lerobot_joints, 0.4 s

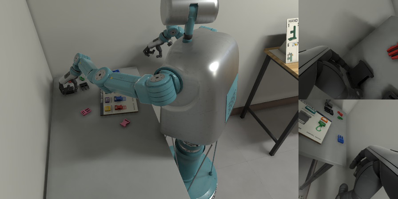R joints 14 48 5 141 52 -90 18, 416 -282 104, 0 0 -100, 94 34 0, 26, tips 16 18 107, 16 75 107, 6 44 74. L joints 82 -2 -64 30 20 -79 84, 715 168 15, 0 0 -100, -64 -77 0, 34, tips 15 -13 124, 15 -81 126, 7 -43 74. Torso joints 210. Base. Camera -161 792 852, 36 -65 -67, -86 -50 2
{"right_j1.pos": 13.6, "right_j2.pos": 48.1, "right_j3.pos": 5.4, "right_j4.pos": 141.3, "right_j5.pos": 51.8, "right_j6.pos": -90.3, "right_j7.pos": 17.6, "right_grip.pos": 27, "right_thumb_x.pos": 16.2, "right_thumb_y.pos": 18.3, "right_thumb_z.pos": 106.8, "right_index_x.pos": 16.3, "right_index_y.pos": 74.9, "right_index_z.pos": 107.3, "right_middle_x.pos": 6.2, "right_middle_y.pos": 43.9, "right_middle_z.pos": 74.1, "left_j1.pos": 81.7, "left_j2.pos": -1.7, "left_j3.pos": -63.7, "left_j4.pos": 29.8, "left_j5.pos": 19.8, "left_j6.pos": -78.8, "left_j7.pos": 84.2, "left_grip.pos": 35, "left_thumb_x.pos": 15.1, "left_thumb_y.pos": -12.9, "left_thumb_z.pos": 124.4, "left_index_x.pos": 14.8, "left_index_y.pos": -80.7, "left_index_z.pos": 125.5, "left_middle_x.pos": 6.6, "left_middle_y.pos": -43.1, "left_middle_z.pos": 74.0, "t1.pos": 210.0, "forward.pos": 0.0, "left.pos": 0.0, "turn_left.pos": 0.0}

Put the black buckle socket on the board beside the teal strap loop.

{"right_j1.pos": 13.6, "right_j2.pos": 48.1, "right_j3.pos": 5.3, "right_j4.pos": 141.3, "right_j5.pos": 51.8, "right_j6.pos": -90.3, "right_j7.pos": 17.6, "right_grip.pos": 27, "right_thumb_x.pos": 16.7, "right_thumb_y.pos": 19.1, "right_thumb_z.pos": 106.8, "right_index_x.pos": 16.3, "right_index_y.pos": 75.0, "right_index_z.pos": 107.8, "right_middle_x.pos": 6.2, "right_middle_y.pos": 43.9, "right_middle_z.pos": 74.2, "left_j1.pos": 81.7, "left_j2.pos": -1.7, "left_j3.pos": -63.7, "left_j4.pos": 29.8, "left_j5.pos": 19.8, "left_j6.pos": -78.8, "left_j7.pos": 84.2, "left_grip.pos": 24, "left_thumb_x.pos": 15.2, "left_thumb_y.pos": -20.2, "left_thumb_z.pos": 124.4, "left_index_x.pos": 14.7, "left_index_y.pos": -71.7, "left_index_z.pos": 125.5, "left_middle_x.pos": 6.6, "left_middle_y.pos": -43.1, "left_middle_z.pos": 74.1, "t1.pos": 209.9, "forward.pos": 0.0, "left.pos": 0.0, "turn_left.pos": 0.0}
